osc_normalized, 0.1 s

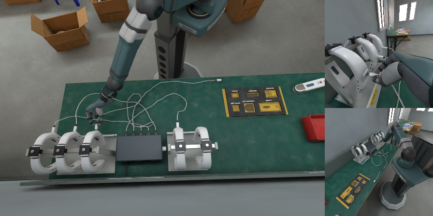R -51 -772 178, 41 -63 -66, -82 -58 4, 1, tips 17 36 124, 16 59 125, 7 45 63. Base. Camera 361 -732 989, -21 25 -94, 82 57 -3

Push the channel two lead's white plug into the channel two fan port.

[0.001, 0.001, 0.003, 0.053, -0.025, -0.004, 1.00, 0.000, 0.000, 0.000, 0.000, 0.000, 0.000, 0.000, 0.000, 0.000, 0.000, 0.000, 0.000]
